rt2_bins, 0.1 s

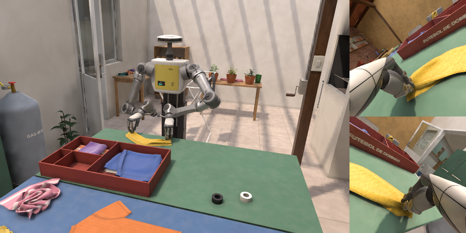R 519 -143 832, 23 -14 -96, 81 -52 27, 0, tips 17 41 136, 26 53 135, 6 54 136, -11 51 131. L 546 157 832, 25 9 -96, -90 -33 -27, 0, tips 17 -44 134, 25 -50 134, 9 -55 137, -12 -52 131. Base. Camera 2098 689 1595, -90 -28 -34, -30 95 2

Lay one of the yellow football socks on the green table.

0 128 128 128 128 128 128 255 128 128 128 128 128 128 128 128 128 128 128 128 128 128 128 128 128 128 255 128 128 128 128 128 128 128 128 128 128 128 128 128 128 128
